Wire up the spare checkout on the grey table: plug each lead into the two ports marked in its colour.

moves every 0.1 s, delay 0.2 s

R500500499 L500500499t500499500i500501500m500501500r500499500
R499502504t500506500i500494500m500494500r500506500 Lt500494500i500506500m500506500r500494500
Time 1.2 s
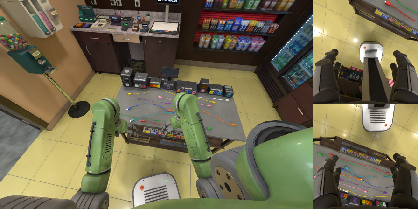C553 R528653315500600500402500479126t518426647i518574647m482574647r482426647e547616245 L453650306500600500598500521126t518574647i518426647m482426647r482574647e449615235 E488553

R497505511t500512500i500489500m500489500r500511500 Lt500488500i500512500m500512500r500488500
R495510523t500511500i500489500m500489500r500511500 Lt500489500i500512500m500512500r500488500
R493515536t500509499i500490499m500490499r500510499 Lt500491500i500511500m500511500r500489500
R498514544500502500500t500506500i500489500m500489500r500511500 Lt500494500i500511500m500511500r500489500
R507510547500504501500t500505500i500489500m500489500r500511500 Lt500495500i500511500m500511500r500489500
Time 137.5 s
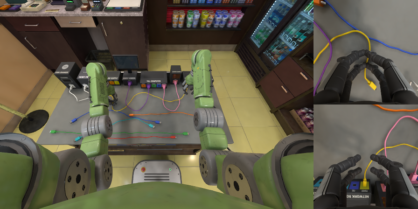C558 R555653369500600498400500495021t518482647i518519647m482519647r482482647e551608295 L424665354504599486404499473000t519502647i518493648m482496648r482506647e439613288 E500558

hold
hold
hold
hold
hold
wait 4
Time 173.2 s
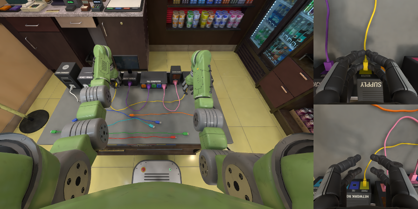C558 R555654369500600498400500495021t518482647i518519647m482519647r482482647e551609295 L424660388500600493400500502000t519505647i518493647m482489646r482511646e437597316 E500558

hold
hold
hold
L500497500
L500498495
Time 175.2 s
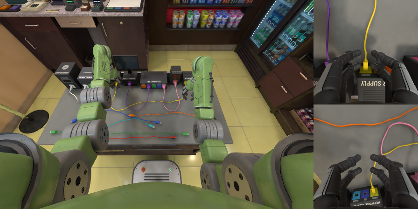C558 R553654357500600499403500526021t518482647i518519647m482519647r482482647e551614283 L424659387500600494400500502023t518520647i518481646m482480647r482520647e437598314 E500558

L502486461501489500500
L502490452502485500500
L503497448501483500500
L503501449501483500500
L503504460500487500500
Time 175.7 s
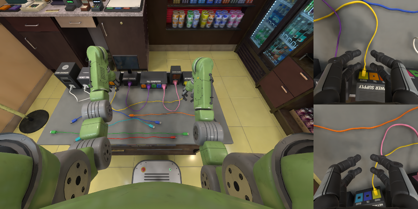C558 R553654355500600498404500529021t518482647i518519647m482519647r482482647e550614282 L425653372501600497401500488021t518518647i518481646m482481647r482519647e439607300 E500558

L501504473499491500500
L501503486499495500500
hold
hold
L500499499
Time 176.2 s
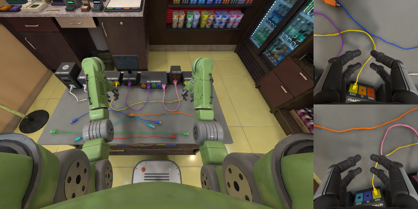C558 R553654356500600498404500529021t518482647i518519647m482519647r482482647e550614283 L426654355501600499405500468021t518518647i518481646m482481647r482519647e441615284 E500558

hold
hold
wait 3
B500502500
R500499499 B500508500
R499499499 B500517500
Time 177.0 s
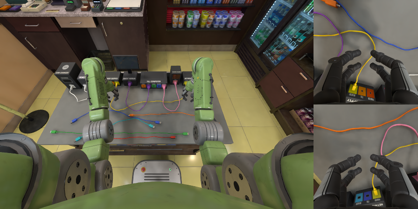C558 R553654356500600498404500529021t518482647i518519647m482519647r482482647e550614283 L426654355501600499405500468021t518518647i518481646m482481647r482519647e441615284 E500558

B500526500
B499535500
B499542500
B499549500
B499555500
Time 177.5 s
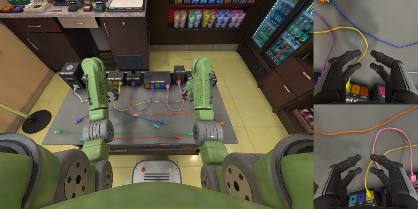C558 R552654356499600498404500529021t518482647i518519647m482519647r482482647e549614283 L425654355500600499405500468021t518518647i518481646m482481647r482519647e439615284 E500558

B499560500
R499499499500501500500 B499563500
B500566500
B499568500
B499568500
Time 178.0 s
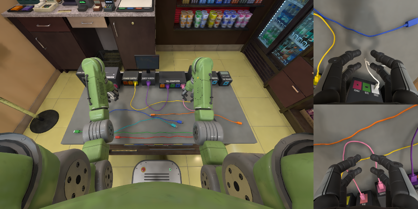C558 R553654356500600498404500529021t518482647i518519647m482519647r482482647e550614283 L426654355501600499405500468021t518518647i518481646m482481647r482519647e440615284 E500558

B499567500
B499563500
B499560500
B499555500
B500550500
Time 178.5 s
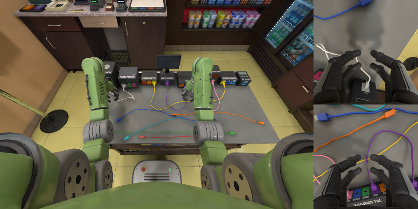C558 R553654356500600498405500530021t518482647i518519647m482519647r482482647e551614283 L426654355501600499405500468021t518518647i518481646m482481647r482519647e442615284 E500558

B500543500
B500535500
B499527500
B499518500
B500509500
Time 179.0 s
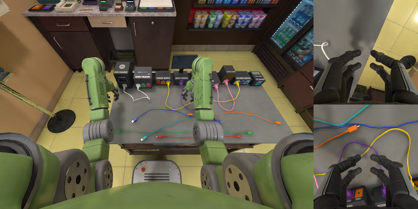C558 R554654356500600498405501530021t518482647i518519647m482519647r482482647e552614283 L426654355501600499405501468021t518518647i518481646m482481647r482519647e442615284 E500558

hold
hold
hold
hold
hold
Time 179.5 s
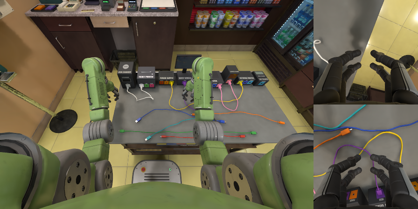C558 R553654356500600498405500530021t518482647i518519647m482519647r482482647e551614283 L426654355501600499405500468021t518518647i518481646m482481647r482519647e441615284 E500558

hold
hold
hold
R507499493500503500500 L509498494500497500500
R514498486500507500500 L518498487500493500500
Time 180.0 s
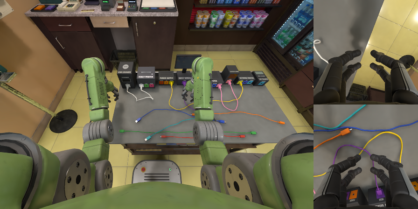C558 R553654356500600498405500530021t518482647i518519647m482519647r482482647e551614283 L426654355501600499405500468021t518518647i518481646m482481647r482519647e441615284 E500558

R524497477500513500500 L530497478500488500500
R532496470500517500500 L541496471500485500500
R536496466500519500500 L546496468500482500500
R538496465500520500500 L548496469499481500500
R537497466499520500500 L549497473499481499500
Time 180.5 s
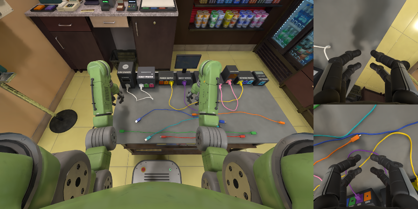C558 R562653347499600499411500545021t518482647i518519647m482519647r482482647e553615276 L437653347501600499411500454021t518518647i518481646m482481647r482519647e446617276 E500558

R537498468499520500500 L550498479499481499500
R538500470499520500500 L551499485499481499500
R539501471499520500500 L553500488499481500500
R541501473499520500500 L554501487500481499500
R543502474499520500500 L553502484500482499500
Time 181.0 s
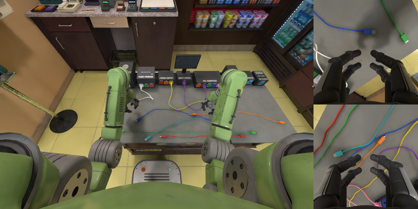C558 R581652331498600499432499574021t518482647i518519647m482519647r482482647e557616264 L462652336501600499432500427021t518518647i518481646m482481647r482519647e453616265 E500558

R543503473500520500500 L550502478500483499500
R542505471500520499500 L547503473500483499500
R540506468499519499500 L545504469500484499500
R538506466499519499500 L542505466500484499500
R534506464500519500500 L539505464499484499500
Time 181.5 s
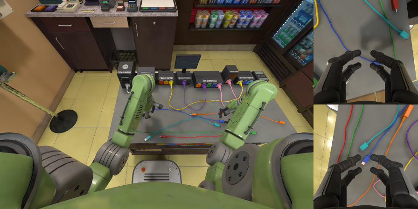C558 R603654317497600500463499593021t518482647i518519647m482519647r482482647e561617259 L489653326501600500459500409021t518518647i518481646m482481647r482519647e458618261 E500558

R530506463500519500500 L536505461499484499500
R521504470500514499500 L530505458500484499500
R511502479499509499500 L524506458500484499500
R504500488499505499500 L516504467499488499500
R501500494 L509503478499492499500
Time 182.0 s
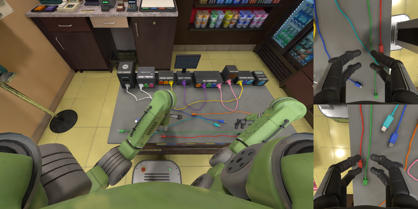C558 R620657300496600501494499600021t518482647i518519647m482519647r482482647e565621255 L509656307501600500486500401021t518518647i518481646m482481647r482519647e460622254 E500558

R500500498500501500500 L504501488
R500500499 L502501494500498499500
Re496485497 Le498490498
L500499499500499500500
L499499498
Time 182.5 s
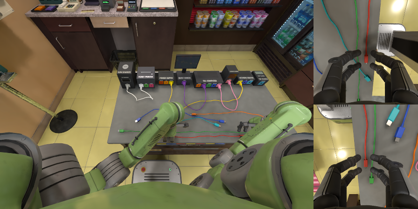C558 R622657297497600500500500600021t518482647i518519647m482519647r482482647e565621254 L514657297502600500499500400021t518518647i518481646m482481647r482519647e459624250 E500558

hold
hold
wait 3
R498499499 L499500500
hold
hold
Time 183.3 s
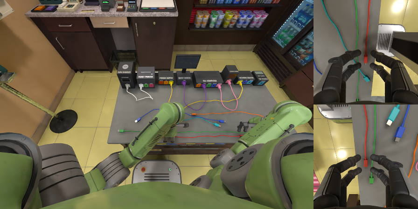C558 R622658297497600500499500600021t518482647i518519647m482519647r482482647e564617254 L515657296502600500500500400021t518518647i518481646m482481647r482519647e458624250 E500558

hold
R499502499503500502500t500502499i500498499m500497499r500502499 L498507499
R499505498506500504500t500508497i500489496m500489496r500511496 L497515499
R499508497509500507500t500502499i500497499m500497499r500503499e501503494 L498520499
R499510497511500508500t500507497i500489496m500490496r500511496e501504494 L499520499e499510499
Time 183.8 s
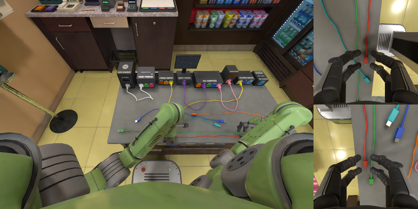C558 R621658297495600503499497600019t518483646i518518646m482517646r482483646e564618253 L514659297502600500500500400021t518518647i518481646m482481647r482519647e459625250 E500558

R499513497509500506500t500497501i500504502m500504502r500496502 L499516499500501500500
R500513498505499503500t500502500i500497500m500496500r500504500 L499510499
R499511499t500496502i500506503m500506503r500494503 L499504499500500499500
R499507499501500500500
Rr500494502
